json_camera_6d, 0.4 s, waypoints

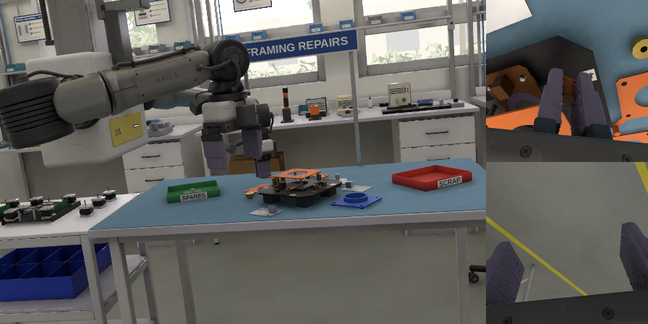R -14 -11 948, 12 98 18, 62 -21 75, 94. L 61 33 1571, 12 98 17, -30 -13 94, 12. Base. Camera 412, -12 -98 -18
{"right": {"position": [-0.014, -0.011, 0.948], "rotation": [-0.772, -0.024, 0.635, 0.625, -0.213, 0.751], "gripper": 0.094}, "left": {"position": [0.061, 0.033, 1.571], "rotation": [-0.945, 0.161, -0.283, -0.305, -0.128, 0.944], "gripper": 0.012}, "base": [0.000, 0.000, 0.000]}

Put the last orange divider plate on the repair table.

{"right": {"position": [-0.014, -0.010, 0.948], "rotation": [-0.772, -0.024, 0.635, 0.625, -0.213, 0.751], "gripper": 0.094}, "left": {"position": [0.059, 0.016, 1.568], "rotation": [-0.943, 0.163, -0.289, -0.311, -0.129, 0.942], "gripper": 0.000}, "base": [0.000, 0.000, 0.000]}
